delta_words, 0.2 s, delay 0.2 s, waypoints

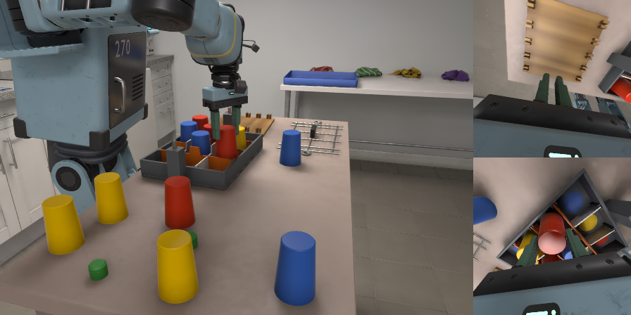R -30 278 869, 0 100 0, -77 -1 -63, 53. L -17 231 1306, 0 100 0, -28 0 -96, 13. Base. Camera 386, 0 37 93, 100 1 0

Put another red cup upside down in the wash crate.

R left 1 down 24 tipaway 0 close 4 L right 0 tipaway 0 B500500500
